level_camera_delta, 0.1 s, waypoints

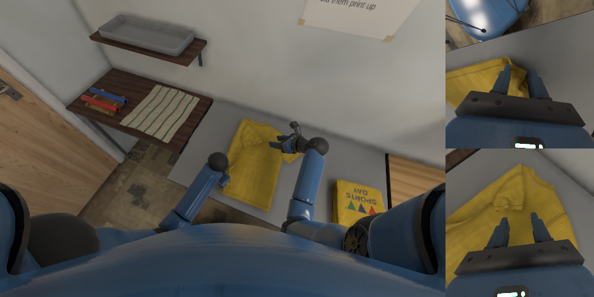R 261 715 453, -43 71 56, 79 0 62, 47. L -16 782 265, 0 100 0, -67 0 74, 38. Base. Head 0 60. Camera 821, 0 87 50, 100 0 0

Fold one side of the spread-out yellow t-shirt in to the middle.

R500500499 L500504500500499500500 B500500500 E501500
